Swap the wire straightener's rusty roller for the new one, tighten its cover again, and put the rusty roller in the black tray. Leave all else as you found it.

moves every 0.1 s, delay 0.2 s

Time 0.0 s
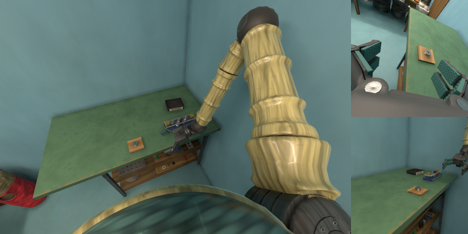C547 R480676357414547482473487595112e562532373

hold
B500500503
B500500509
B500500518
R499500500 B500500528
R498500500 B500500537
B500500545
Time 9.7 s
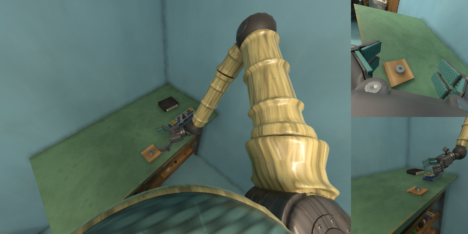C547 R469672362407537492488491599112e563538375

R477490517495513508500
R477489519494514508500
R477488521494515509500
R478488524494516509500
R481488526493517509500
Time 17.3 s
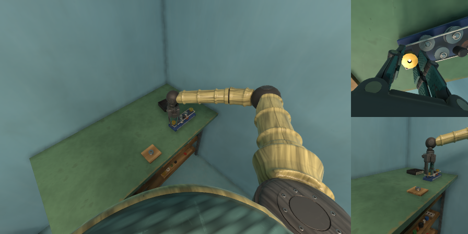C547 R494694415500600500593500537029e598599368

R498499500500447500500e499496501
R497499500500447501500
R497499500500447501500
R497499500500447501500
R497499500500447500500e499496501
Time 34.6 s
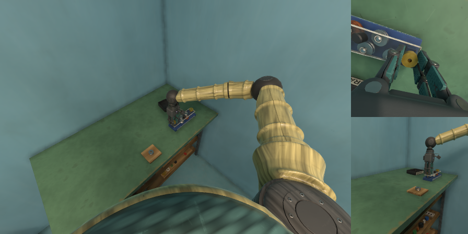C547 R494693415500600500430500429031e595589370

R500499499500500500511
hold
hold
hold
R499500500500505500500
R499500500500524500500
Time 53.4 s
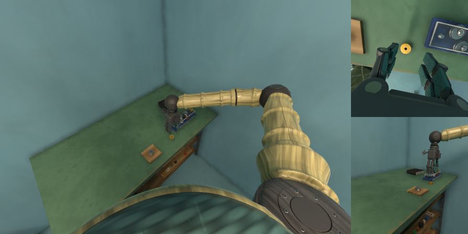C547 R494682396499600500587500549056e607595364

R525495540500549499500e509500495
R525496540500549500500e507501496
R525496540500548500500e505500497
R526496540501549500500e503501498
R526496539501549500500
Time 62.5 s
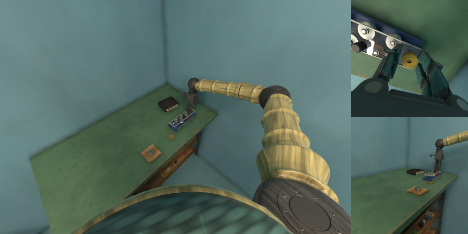C547 R530693450500600500577500564042e605598364

R499499499500552500500e502503498
R499499500500552500500
R500500499500551500500
R500500499500552500500e501503499
R500499499500552500500
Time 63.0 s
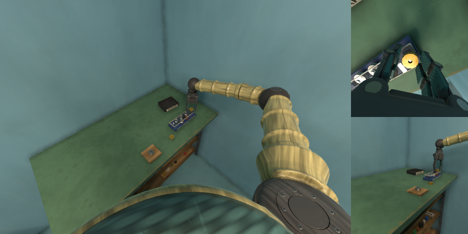C547 R530693450500600500596500471042e605599364

R500499500500552500500
R499499500500552500500e500503499
R499500499500552500500
R499500499500552500500
R500499500500549500500e500504499
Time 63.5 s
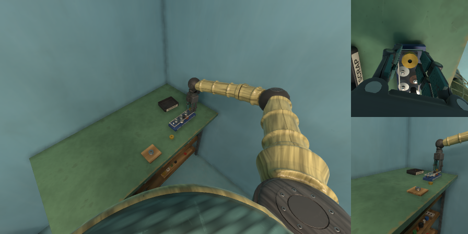C547 R530693450500600500530500404042e606601363

R500499500500532500500
R499500499500513500500
hold
R499499500500500500478
hold
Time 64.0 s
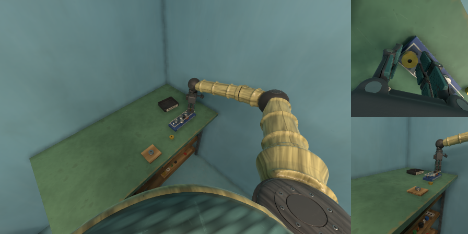C547 R530694450500600500472500404042e606602363

hold
R499499500
R499499500500497500500
R499499500500480500500
R499499500500460500500
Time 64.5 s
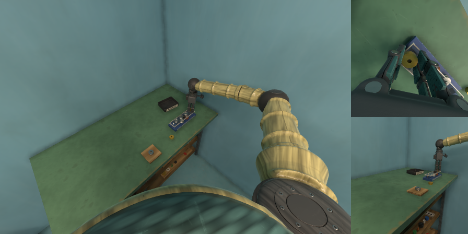C547 R530694450500600500472500404029e606602363

R499499500500450500500
R499499500500448500500e500499500
R499499500500447500500
R499499500501447500500
R499499500501448500500
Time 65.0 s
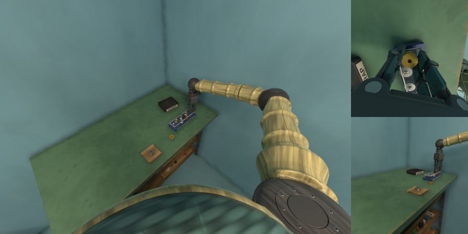C547 R530693450500600500548499412029e605600364

R499499500501447500500e501499500
R499499500500447500500
R499499500500448500500
R498499500501448500500e500500500
R498499500501448500500
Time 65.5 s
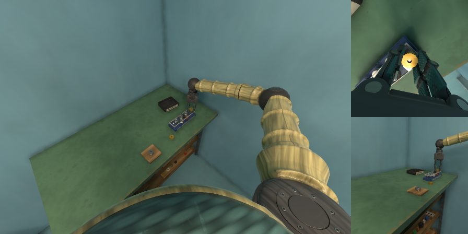C547 R530693450501600500600499491029e605598364

R498499500500448500500
R498499500500448500500
R498499500501448501500e501500500
R498499500501448501500
R498499500500448500500
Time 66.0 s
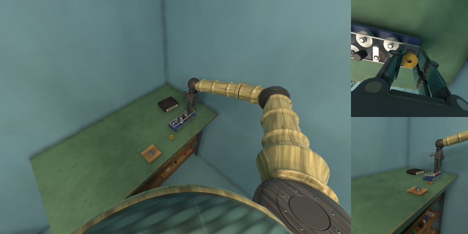C547 R530693450501600500563500578029e605598364

R498499500500448500500e500499500
R498499500500449500500
R498499500500448500500
R498499500500448501500
R498499500500448501500e500500500
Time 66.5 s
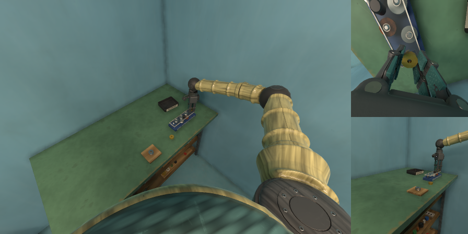C547 R530693450500600500471500596029e605596365

R498499500501448500500
R498499500501448500500
R498499500501448500500e500500500
R498499500500448500500
R498499500500448500500
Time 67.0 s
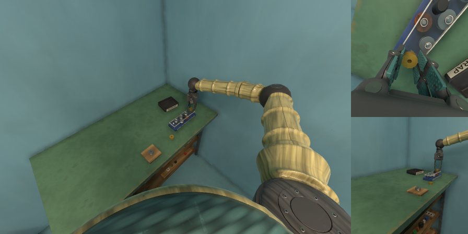C547 R530693450500600500404500529029e605596365

R498499500500461501500
R498499500500482501500
hold
hold
R499499500500500500500
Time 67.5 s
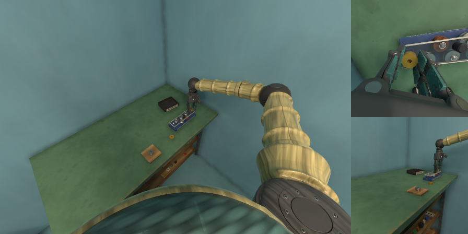C547 R530693450500600499406500465029e605595365

hold
hold
hold
R499499500500500500500
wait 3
R499499500500501500513
hold
R500500499
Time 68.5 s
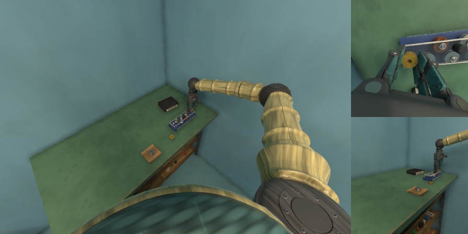C547 R530693450500600500406500465032e605595365

R500500499500500500500
hold
R499499499500514500500
R498500499500532500500
R498500500500543500500
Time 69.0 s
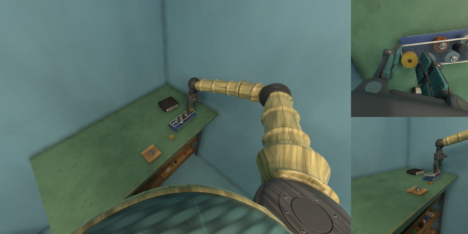C547 R530693450500600499404500473042e605595365

R499499500500548500500e501502499
R500499499500550500500
R500500499500551500500
R499499500500552500500e500503499
R499499500500552500500
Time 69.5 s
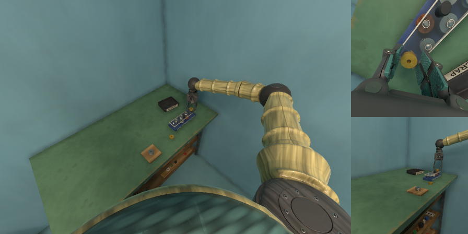C547 R530693450500600500418500557042e605595365

R500500499500552500500
R500500499500552500500
R500499499500552500500e501504499
R499498500500552500500
R500500499500552500500
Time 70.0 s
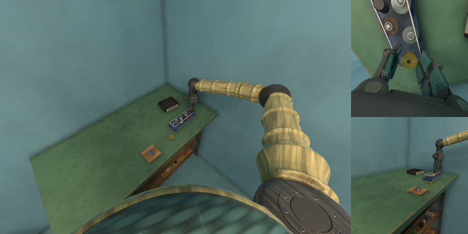C547 R530693450500600500502500600042e605597364

R499499500500552500500
R499499499500552500500e501502499
R499499499500552500500
R500500499500552500500
R500499500500551500500e501502499
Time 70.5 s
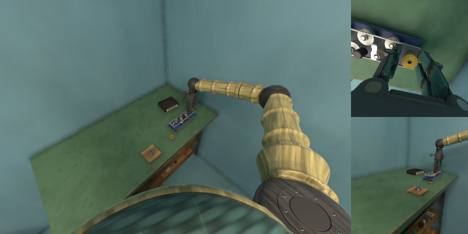C547 R530693450500600500585500553042e605597364

R500499500500551500500
R500500500500552500500
R499499500500552500500e500503499
R499499499500552500500
R499500499500552500500
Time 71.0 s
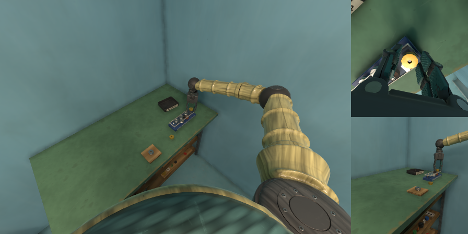C547 R530693450500600500592500461042e605598364

R500500499500552500500
R499499499500552500500e501503499
R499499500500552500500
R500500500500552500500
R500500499500548500500
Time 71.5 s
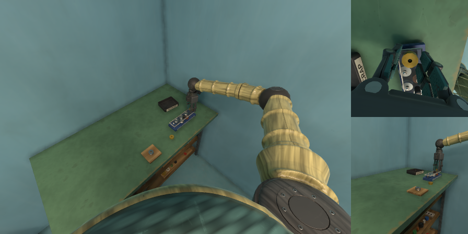C547 R530693450500600500518500402042e605599364

R500499499500530500500
R499499499500511500500e500504499
hold
R500500499500500500478
R500499500
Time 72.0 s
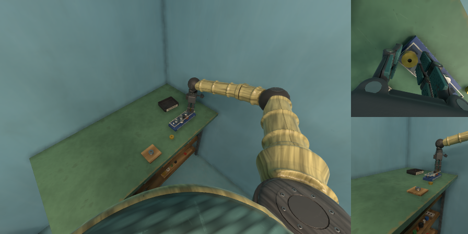C547 R530693450500600500472500404042e606600364

hold
hold
R499499500500496500500
R499499500500478500500
R499499500500459500500
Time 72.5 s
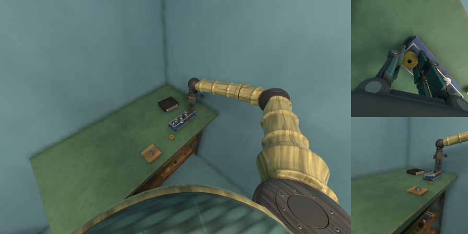C547 R530693450500600500474500403029e606600363

R499499500500449500500
R499499500500448500500e500499500
R499499500500448500500
R499499500500448500500
R499499500501448500500e501498500
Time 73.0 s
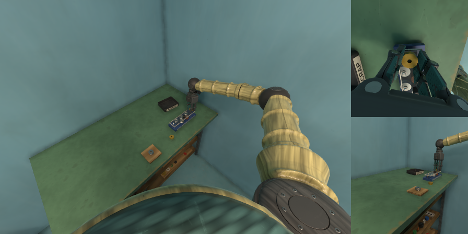C547 R530693450500600500558500419029e605599364

R499499500501448500500
R499499500500448500500
R499499500501448500500e500500500
R499499500501448500500
R499499500501448500500
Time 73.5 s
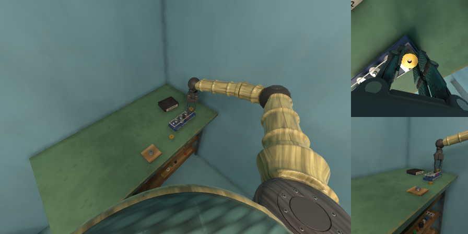C547 R530693450500600500600500503029e605597364

R499499500501448500500
R498499500500448500500e500499500
R498499500500448500500
R498499500501448500500
R498499500501448500500e500500500
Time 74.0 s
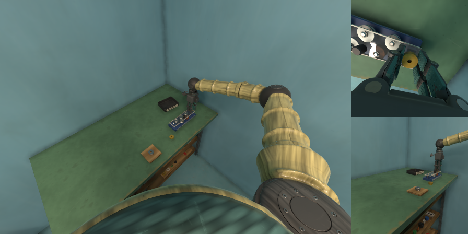C547 R530693450500600500554500584029e605596365

R498499500501448500500
R498499500501447500500
R498499500501448500500
R498499500501448501500e502500499
R498499500501448501500
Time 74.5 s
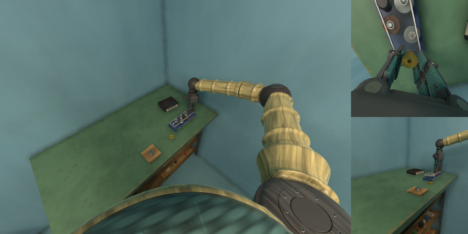C547 R530693450500600500460500592029e605595365

R498499500501448500500
R498499500501448500500e500500500
R498499500501448501500
R498499500500448501500
R498499499501448500500
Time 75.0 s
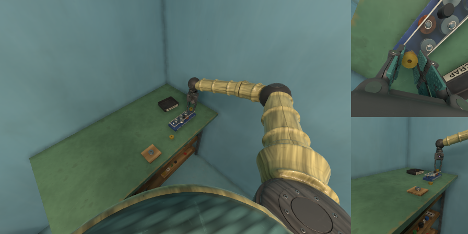C547 R530693450500600500402500518029e605595365

R498499499501463501500e502500499
R498499500500484501500
hold
hold
R499499500500500500500
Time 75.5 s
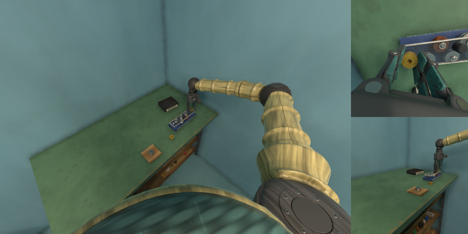C547 R530693450500600500406500466029e605595365

hold
hold
hold
R499499500500500500500
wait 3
R499499500500500500513
hold
R499499499500501500500
hold
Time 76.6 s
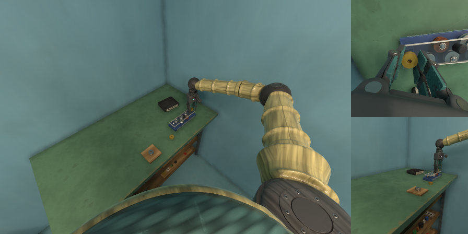C547 R530693450500600500407500465042e605595365

R500500499500502500500
R500500500500517501500
R499500500500536501500
R499499499500546500500
R499499499500550500500e500503500
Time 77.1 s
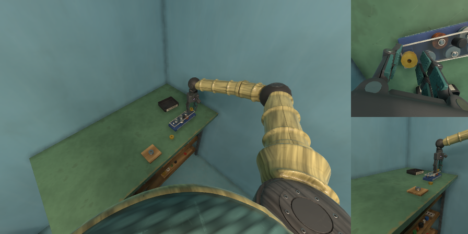C547 R530693450499600500400499491042e605594365

R499499499500552500500
R500500499500552500500
R500499500500552500500
R500499500499552500500e500504499
R499499500499552500500
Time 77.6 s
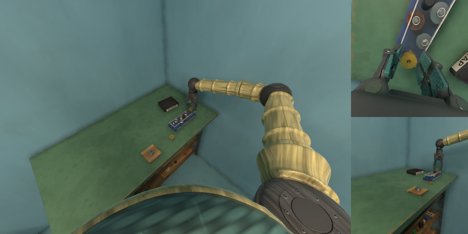C547 R530693450500600500435500576042e605594365

R499500499500551500500
R499499499500552500500
R500499499500552500500e501503499
R499499500500552500500
R500500500500551500500
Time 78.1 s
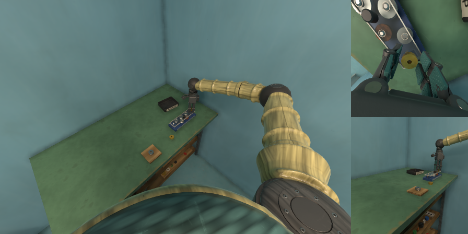C547 R530693450500600500528500596042e605596365

R500500500500552500500
R500499499500552500500e501504499
R499499499500552500500
R500500499500551500500
R499499500500552500500
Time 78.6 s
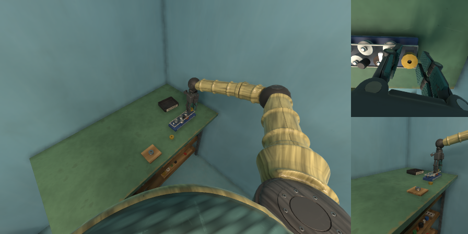C547 R530693450500600500595500531042e605597364

R499499499500552500500e500502500
R499499499500552500500
R500499499500552500500
R500499500500552500500e501502499
R499500500500552500500
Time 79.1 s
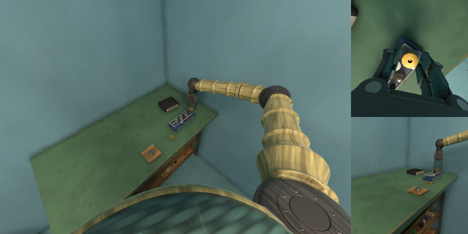C547 R530693450500600500579500438042e605597364

R499500500500551500500
R499498500500551500500e500503499
R500499499499552500500
R500500499500544500500
R499500499500524500500
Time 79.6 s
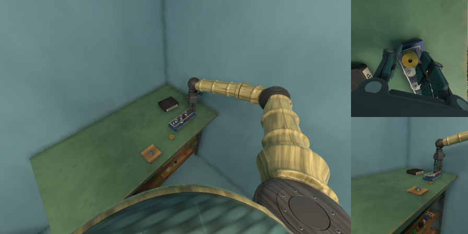C547 R530693450500600500493500400042e605599364

hold
hold
R500500499500500500478
hold
hold
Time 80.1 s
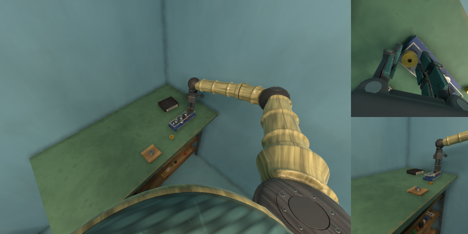C547 R530693450500600500472500404041e605599364

R499499499
R499499500500491500500
R499499500500471500500
R499499500501455500500e500501500
R499499500501449500500
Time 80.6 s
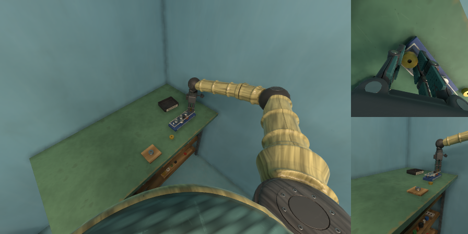C547 R530693450500600499491499400029e605598364

R499499500501449500500
R499499500501448500500
R499499500501448500500e501499500
R499499500501448500500
R499499500501448500500
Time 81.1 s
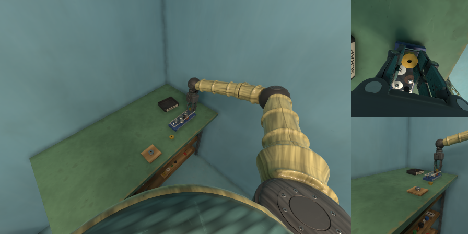C547 R530693450501600499577499436029e605598364

R499499500501448500500
R499499500501447501500e502500499
R499499500501448501500
R499499500501448501500
R499499500501448501500e501500500
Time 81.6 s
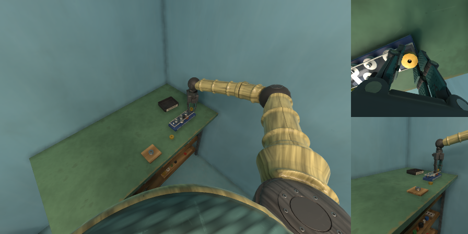C547 R530693450501600500596499528029e605596365

R498499500500448501500
R498499500500448501500
R498499500500448501500
R498499500500448501500e501501499
R498499500500448501500
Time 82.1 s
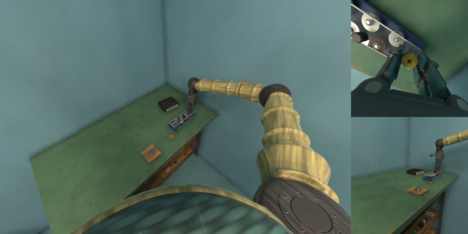C547 R530693450501600500531500595029e605595365

R498499500500447501500
R498499500500448501500
R498499500500448500500e500501500
R498499500500448500500
R498499500500448501500
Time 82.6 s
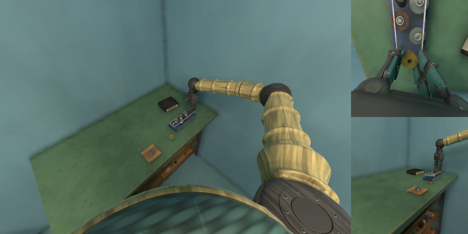C547 R530693450500600500438500578029e605595365

R498499500500448500500
R498499500500448500500e499502500
R498499500500448500500
R498499500500451500500
R498499500500469500500
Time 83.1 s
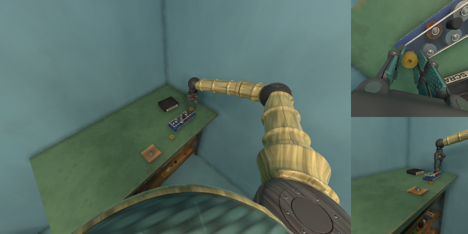C547 R530693450500600500400500493029e605595365

hold
hold
hold
R499499500500500500500
hold
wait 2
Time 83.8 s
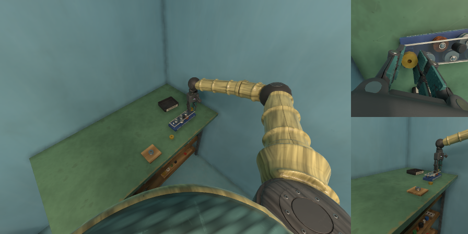C547 R530693450500600500406500465029e605594365

R499499500500500500500
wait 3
R499499500500500500512
hold
hold
R500499499
R500500499500506500500
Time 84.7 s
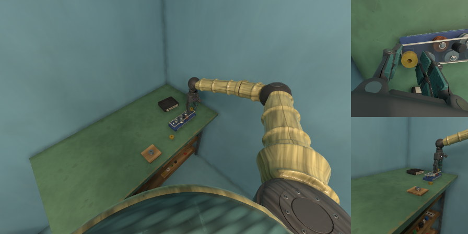C547 R530692450500600500406500465042e605594365

R499500499500523500500
R499500499500539500500
R499499499500548500500
R499499500500551500500e501502499
R499499500500552500500
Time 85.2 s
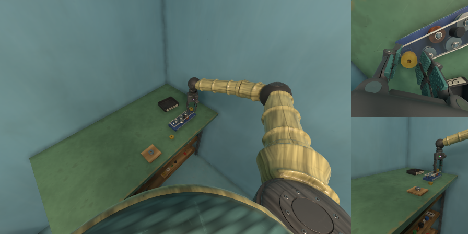C547 R530693450500600500401500514041e605594365

R500500499500552500500
R500499499500552500500e501502499
R500499500500552500500
R500499500500552500500
R499500499500552500500e501502499
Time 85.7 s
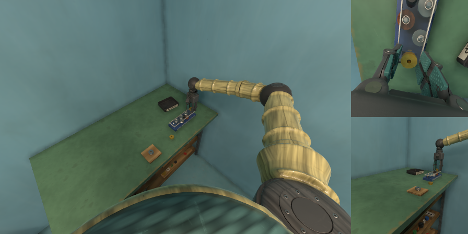C547 R530693450500600500457500590042e605595365

R499500499500552500500
R500500499500552500500
R499498500500552501500e501503499
R499499499500552500500
R500500499500552500500
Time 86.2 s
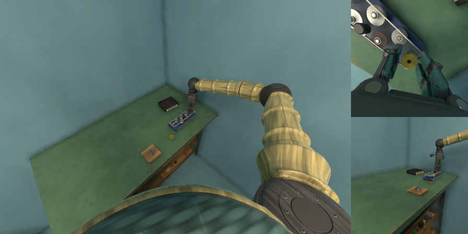C547 R530693450500600500551500586042e605596365

R500499500500552500500
R500499500500552500500e500503500
R499499500500552500500
R499500499500552500500
R499499499500551500500
